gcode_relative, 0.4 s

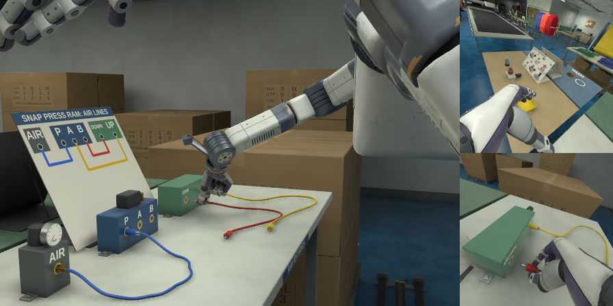R 608 -441 51, 40 1 -92, -1 -100 -1, 4, tips 15 32 124, 16 58 125, 7 44 65, -10 42 58, -21 41 52. L 321 492 444, 69 -26 -68, -27 -96 9, 96, tips 15 12 123, 21 -106 124, 4 -106 125, -13 -107 122, -28 -104 102. Base. Camera 59 804 387, 35 -93 -14, -94 -35 0

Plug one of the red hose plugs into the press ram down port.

T1 G91 G1 X0.7 Y-0.4 Z0.6 A0.0 B0.0 C0.0 S0.3
T1 M100 (thumb) 1.0 0.3 0.9
